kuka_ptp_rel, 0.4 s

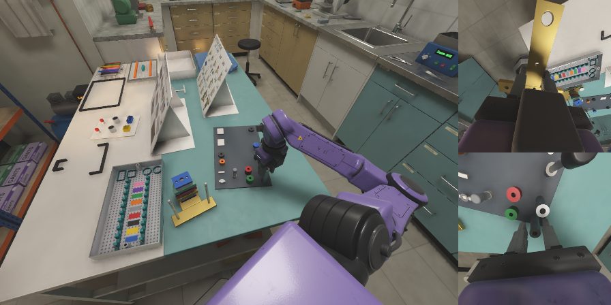R joints 143 120 42 137 23 136 -16, 314 -394 70, 0 0 -100, -17 -99 0, 32. L joints 155 -15 -28 83 54 -98 35, 521 319 316, 0 0 -100, 51 -86 0, 34. Torso joints 737. Base. Head -40 49. Camera 110 -50 600, 51 -42 -75, -64 -77 0

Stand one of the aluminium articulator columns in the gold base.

R: PTP_REL {A1 0.19, A2 -0.58, A3 0.50, A4 -0.05, A5 0.35, A6 0.68, A7 -0.10}
R: GRIP(13.2)
L: GRIP(25.5)
